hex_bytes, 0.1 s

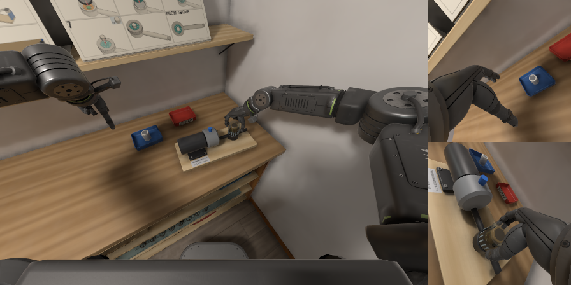R 93 456 470, 2 100 0, -84 2 55, 59, tips 12 4 104, 20 75 105, 5 75 105, -8 34 51, -18 33 45. L -334 297 346, 0 100 0, 63 0 -78, 81, tips 13 11 103, 20 -89 104, 5 -90 105, -8 -34 56, -18 -33 50. Base. Head 0 50. Camera 543, 0 77 64, 100 0 0

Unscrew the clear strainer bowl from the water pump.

8077FB80380F7FD9C04B98008008008008008007F38018008017FE8108008008007FD7FA803800800800000800800800800800800800800800800800800800800800800800800800800
